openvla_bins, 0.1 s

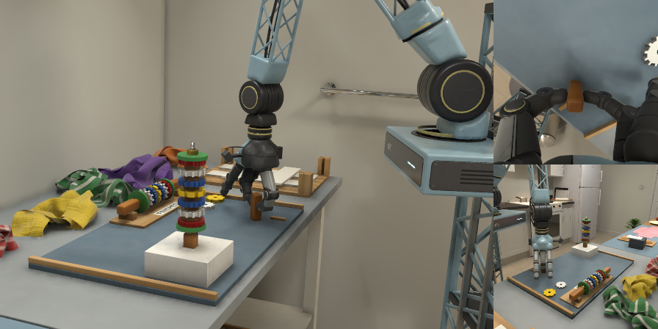R 25 107 1453, -4 98 22, -47 -21 86, 22, tips 0 -25 158, 30 124 157, 0 21 160, -30 124 157. Camera 1243, 4 -98 -22

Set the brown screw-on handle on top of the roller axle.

128 126 127 128 128 128 6 128 131 126 128 126 130 128 123 125 128 126 130
